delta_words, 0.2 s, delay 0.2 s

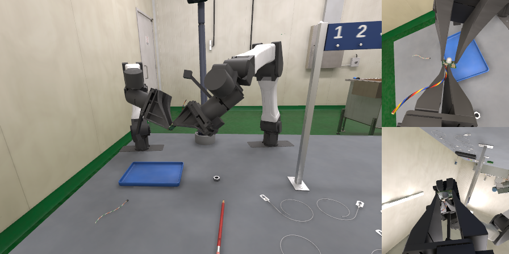R -76 181 569, 80 23 -56, 43 42 79, 24. L -48 163 554, -76 65 9, 45 42 79, 4. Camera 369, -1 31 95, 100 3 0

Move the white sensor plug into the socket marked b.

R left 7 down 18 away 2 tipaway 4 cw 2 tipleft 1 close 10 L right 2 up 20 tipnear 2 tipleft 2 close 4
